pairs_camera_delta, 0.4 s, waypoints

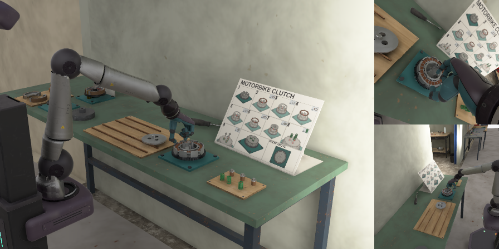R -28 63 1796, -3 94 33, 70 -22 67, 24, tips 18 21 115, 16 77 119, 6 44 87, -10 40 66, -21 40 59. Base. Camera 787, 0 -93 -36

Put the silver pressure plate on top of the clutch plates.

position x=+0 y=+0 z=+0 grip=+72 thumb thumb_x=-3 thumb_y=-32 thumb_z=+8 index index_x=+7 index_y=+29 index_z=+5 middle middle_x=+0 middle_y=+58 middle_z=+38 ring ring_x=+0 ring_y=+0 ring_z=+0 little little_x=+0 little_y=-1 little_z=+1 | base forward=+0 left=+0 turn_left=+0.0
